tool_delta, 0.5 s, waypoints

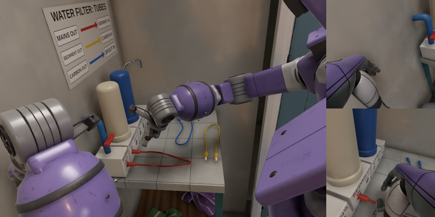R -112 472 628, -42 90 -5, 15 12 98, 10, tips 17 29 106, 18 65 108, 6 44 66, -10 41 59. L -259 335 303, 0 100 0, 84 0 -54, 96, tips 15 12 123, 21 -106 124, 4 -106 125, -13 -107 122. Base. Camera 555, -5 48 88, 99 10 0

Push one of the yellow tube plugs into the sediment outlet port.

R490499483500499500505t500497500i500503500m500500508r500499506 L500500499500500500500 B500500500
